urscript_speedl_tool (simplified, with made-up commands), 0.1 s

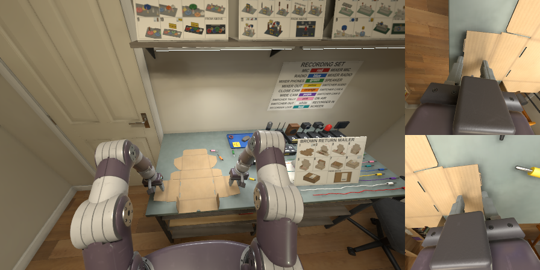R 197 759 448, -11 99 -1, 99 11 8, 43. L -261 758 411, 11 99 1, 99 -11 9, 43. Base. Head -5 40. Camera 788, 0 64 77, 100 0 0

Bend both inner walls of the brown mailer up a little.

right: speedl(in_tool([0.015, -0.052, -0.081, -0.01, 0.02, 0.00]), a=5)
right: rq_move(145)
left: speedl(in_tool([0.017, 0.051, -0.084, 0.00, 0.00, 0.00]), a=5)
left: rq_move(147)
set_base([0.000, 0.000, 0.00])
set_head([0.00, 0.00])
